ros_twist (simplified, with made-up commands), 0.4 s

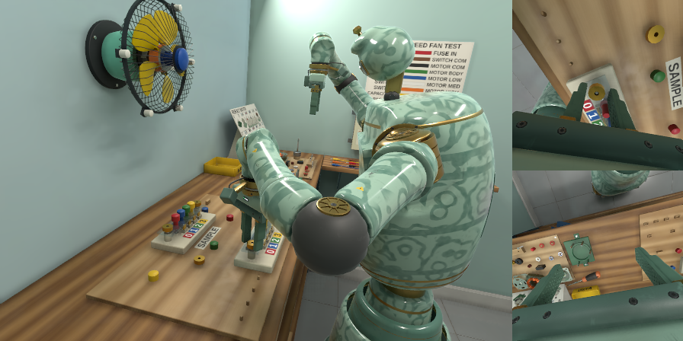R 333 -250 322, 0 0 -100, 0 100 0, 110. L 398 279 72, 1 -1 -100, 80 -59 1, 33. Base. Camera 250 873 426, 23 -93 -30, -96 -26 6

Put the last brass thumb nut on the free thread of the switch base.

right_twist: {linear: {x: 0.000, y: 0.000, z: 0.000}, angular: {x: 0.00, y: 0.00, z: 0.00}}
right_gripper: {position: 0.110}
left_twist: {linear: {x: 0.043, y: 0.015, z: 0.066}, angular: {x: 0.00, y: 0.00, z: 0.26}}
left_gripper: {position: 0.033}
cmd_vel: {linear: {x: 0.000, y: 0.000}, angular: {z: 0.000}}
